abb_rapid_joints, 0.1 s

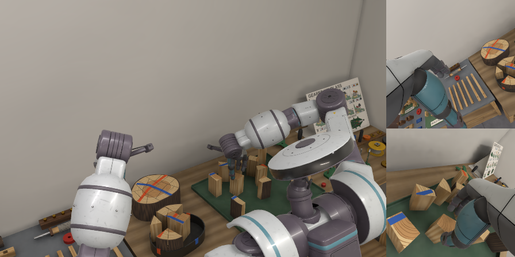R joints 135 38 -121 111 70 -93 134, 710 -210 130, 0 -2 -100, 48 -88 2, 56, tips 21 20 153, 30 96 155, 6 97 155. L joints 106 94 -30 122 100 -100 31, 433 476 515, 0 0 -100, -100 0 0, 119, tips 21 14 152, 30 -130 154, 6 -130 154. Torso joints 460. Base. Camera -607 812 1368, 73 -44 -52, -52 -85 -1
T_ROB_R: MoveAbsJ [134.6,37.5,-121.3,111.3,69.8,-93.4,134.3], vmax, fine, tool0;
T_ROB_R: g_MoveTo 55.6;
T_ROB_R: Set_thumb [21.0,20.1,153.1];
T_ROB_R: Set_index [30.4,95.7,154.8];
T_ROB_R: Set_middle [5.5,96.5,154.6];
T_ROB_L: MoveAbsJ [105.6,93.9,-29.6,122.4,100.0,-100.3,30.9], vmax, fine, tool0;
T_ROB_L: g_MoveTo 119.0;
T_ROB_L: Set_thumb [21.4,13.7,151.9];
T_ROB_L: Set_index [29.9,-129.6,153.6];
T_ROB_L: Set_middle [5.8,-130.1,154.5];
Set_torso [459.8];
Set_base [0.0,0.0,0.0];

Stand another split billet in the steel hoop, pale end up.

T_ROB_R: MoveAbsJ [133.1,37.3,-121.6,111.1,68.5,-92.8,135.2], vmax, fine, tool0;
T_ROB_R: g_MoveTo 55.8;
T_ROB_R: Set_thumb [21.2,19.5,153.4];
T_ROB_R: Set_index [30.3,95.9,154.8];
T_ROB_R: Set_middle [5.6,96.7,154.6];
T_ROB_L: MoveAbsJ [105.7,94.0,-29.6,122.4,100.1,-100.2,30.9], vmax, fine, tool0;
Set_base [-0.1,0.0,0.0];
